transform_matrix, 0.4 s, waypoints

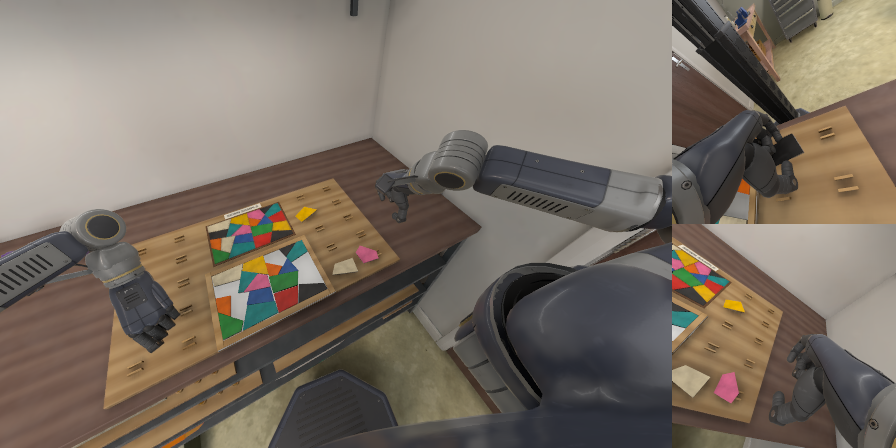R 432 -281 1013, 0 0 -100, 100 -1 0, 32, tips 15 14 109, 16 79 109, 6 44 74, -10 40 66, -22 39 60. L 363 286 903, -4 10 -99, 93 35 0, 18, tips 16 -23 106, 17 -69 107, 6 -43 72, -10 -40 64, -21 -39 58. Base. Camera 106 -26 1415, 61 -22 -76, -34 -94 0
right matrix: 0.006 1.000 -0.001 0.432 1.000 -0.006 0.000 -0.281 0.000 -0.001 -1.000 1.013; gripper: 0.032; thumb: 0.015 0.014 0.109; index: 0.016 0.079 0.109; middle: 0.006 0.044 0.074; ring: -0.010 0.040 0.066; little: -0.022 0.039 0.060
left matrix: -0.353 0.935 -0.039 0.363 0.930 0.355 0.098 0.286 0.106 -0.002 -0.994 0.903; gripper: 0.018; thumb: 0.016 -0.023 0.106; index: 0.017 -0.069 0.107; middle: 0.006 -0.043 0.072; ring: -0.010 -0.040 0.064; little: -0.021 -0.039 0.058
base: 0.000 0.000 0.000

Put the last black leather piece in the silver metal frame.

right index: 0.016 0.080 0.109; middle: 0.006 0.044 0.075; little: -0.021 0.039 0.060
left matrix: -0.353 0.935 -0.040 0.363 0.930 0.355 0.100 0.285 0.107 -0.002 -0.994 0.904; gripper: 0.017; thumb: 0.016 -0.023 0.107; index: 0.017 -0.069 0.108; middle: 0.006 -0.043 0.073; ring: -0.010 -0.040 0.065
base: 0.000 0.000 -0.206
